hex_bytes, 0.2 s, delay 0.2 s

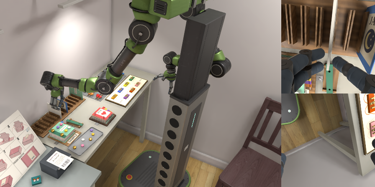R 241 1050 1548, -32 91 25, -72 -41 57, 126, tips 0 -75 146, 12 74 147, -12 74 147. L -432 1077 1275, -4 99 -10, 42 11 90, 12, tips 0 15 145, 12 -14 147, -12 -14 146. Base. Camera 1179, 5 59 81, 100 -8 0

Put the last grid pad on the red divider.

800800800800800800000800800800800800800800800800800804805800800800EA48007F1800800821800800816800800800800
